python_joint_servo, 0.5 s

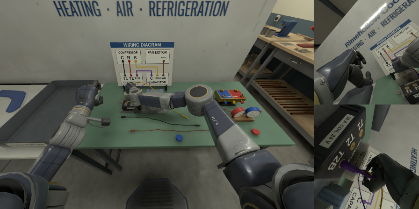R joints -13 82 -108 47 17 -39 17, 707 134 87, 85 -33 -42, 34 94 -6, 1, tips 17 34 107, 18 55 109, 7 45 65, -10 43 58, -22 42 53. L joints 94 48 -96 133 -8 -40 53, 499 260 232, 81 1 -58, -58 0 -81, 16, tips 17 -25 106, 17 -68 108, 6 -44 74, -10 -40 66, -21 -39 60. Torso joints 531. Base. Camera 112 0 570, 67 -2 -74, -2 -100 0
right.servo_j([-0.222, 1.426, -1.886, 0.826, 0.299, -0.680, 0.291])
right.gripper.move(0.001)
right.move_thumb(0.017, 0.034, 0.107)
right.move_index(0.018, 0.055, 0.109)
right.move_middle(0.007, 0.045, 0.065)
right.move_ring(-0.010, 0.043, 0.058)
right.move_little(-0.022, 0.042, 0.053)
left.servo_j([1.636, 0.834, -1.672, 2.316, -0.133, -0.696, 0.926])
left.gripper.move(0.016)
left.move_thumb(0.017, -0.025, 0.106)
left.move_index(0.017, -0.068, 0.108)
left.move_middle(0.006, -0.044, 0.074)
left.move_ring(-0.010, -0.040, 0.066)
left.move_little(-0.021, -0.039, 0.060)
torso.move(0.531)
base.move(0.000, 0.000, 0.000)

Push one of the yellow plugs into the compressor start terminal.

right.servo_j([-0.193, 1.421, -1.886, 0.866, 0.275, -0.693, 0.306])
right.gripper.move(0.000)
right.move_thumb(0.018, 0.039, 0.105)
right.move_index(0.019, 0.050, 0.106)
right.move_ring(-0.010, 0.042, 0.057)
right.move_little(-0.021, 0.042, 0.053)
